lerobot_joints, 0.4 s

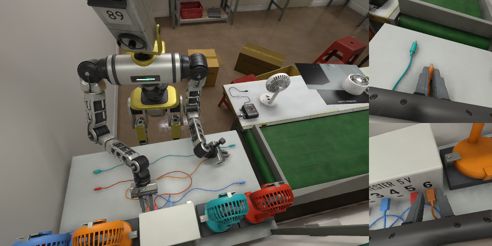R joints 29 12 -51 91 -5 -67 -131, 546 -35 54, 74 8 -67, 11 -99 1, 27. L joints -5 -2 3 107 -53 -101 -96, 308 386 15, -11 76 -65, 99 14 0, 10. Torso joints 416. Base. Camera 652 99 885, -55 7 -83, 9 100 2
{"right_j1.pos": 29.1, "right_j2.pos": 11.7, "right_j3.pos": -51.1, "right_j4.pos": 90.9, "right_j5.pos": -5.3, "right_j6.pos": -66.6, "right_j7.pos": -131.1, "right_grip.pos": 24, "left_j1.pos": -4.9, "left_j2.pos": -2.2, "left_j3.pos": 2.9, "left_j4.pos": 106.6, "left_j5.pos": -52.9, "left_j6.pos": -100.9, "left_j7.pos": -96.2, "left_grip.pos": 9, "t1.pos": 416.4, "forward.pos": 0.0, "left.pos": 0.0, "turn_left.pos": 0.0}

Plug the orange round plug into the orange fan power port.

{"right_j1.pos": 28.8, "right_j2.pos": 11.5, "right_j3.pos": -51.0, "right_j4.pos": 92.2, "right_j5.pos": -6.1, "right_j6.pos": -68.6, "right_j7.pos": -130.4, "right_grip.pos": 24, "left_j1.pos": -5.4, "left_j2.pos": -2.1, "left_j3.pos": 2.7, "left_j4.pos": 108.2, "left_j5.pos": -52.3, "left_j6.pos": -101.0, "left_j7.pos": -97.4, "left_grip.pos": 0, "t1.pos": 416.3, "forward.pos": -0.1, "left.pos": 0.0, "turn_left.pos": 0.0}
